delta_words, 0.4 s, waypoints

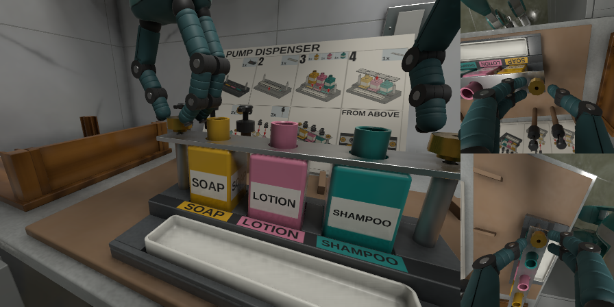R 158 19 143, -1 100 0, -9 0 -100, 32, tips 0 -25 146, 12 24 147, -12 24 146. L -59 22 239, 1 100 0, -84 1 54, 32, tips 0 25 145, 12 -24 146, -12 -24 146. Base. Head 4 17. Camera 166, 0 30 95, 100 0 0

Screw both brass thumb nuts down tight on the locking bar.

R left 2 down 2 near 1 tipaway 1 ccw 52t500500500i500500500m500500500 L left 1 down 5 near 2 ccw 47 close 1t500500500i500500500m500501500 B500500500
